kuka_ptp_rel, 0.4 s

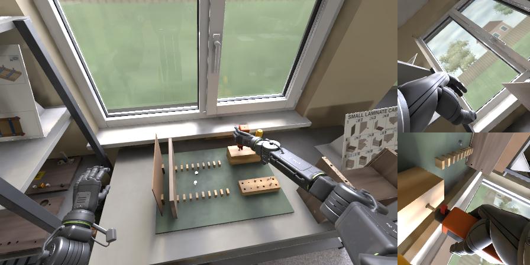R joints 41 40 -52 59 -36 9 11, 704 -318 906, 90 -29 -33, 29 96 -5, 37, tips 13 11 106, 21 69 109, 4 51 101, -10 50 99, -27 72 93. L joints -22 31 -6 134 -36 -24 60, 460 220 1025, 82 -7 -57, -57 5 -82, 40, tips 13 -12 104, 18 -66 105, 3 -65 105, -11 -66 102, -23 -68 91. Torso joints 797. Base. Head -9 42. Camera 135 -13 1474, 73 -12 -67, -16 -99 0

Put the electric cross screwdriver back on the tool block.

R: PTP_REL {A1 -0.01, A2 0.06, A3 -0.04, A4 0.11, A5 0.02, A6 -0.06, A7 0.01}
R: GRIP(71.5)
R: SET_thumb({thumb_x -0.7, thumb_y -17.5, thumb_z -3.0})
R: SET_index({index_x -3.0, index_y 11.3, index_z -3.2})
R: SET_middle({middle_x -1.2, middle_y 31.4, middle_z 3.3})
R: SET_ring({ring_x -0.1, ring_y 25.6, ring_z 2.8})
R: SET_little({little_x 4.7, little_y 15.1, little_z -8.3})
L: PTP_REL {A1 -0.05, A2 0.00, A3 0.04, A4 0.03, A5 -0.01, A6 0.02, A7 0.01}
